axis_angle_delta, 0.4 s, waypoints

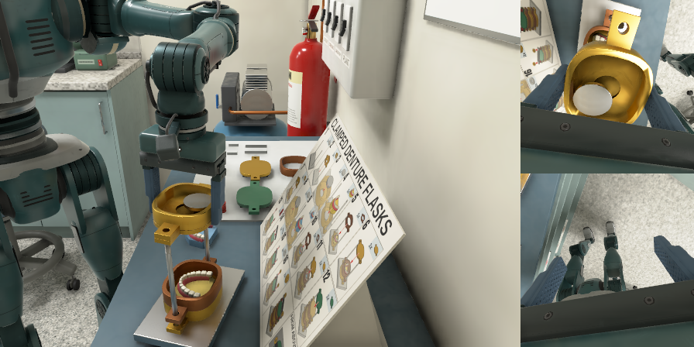R 379 -176 1225, 0 0 -100, 0 -100 0, 110. L 558 109 1033, -2 -4 -100, -82 -57 4, 88. Base. Camera 1038 -150 1347, -69 58 -43, 65 76 0

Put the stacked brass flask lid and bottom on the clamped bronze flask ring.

right position: -0.1 0.0 0.1; rotation: 0.19 -0.98 0.08 0.1
left position: 0.0 0.0 -0.5; rotation: 0.70 -0.71 -0.12 0.1; gripper: 7.8
base: 0.0 0.0 0.0
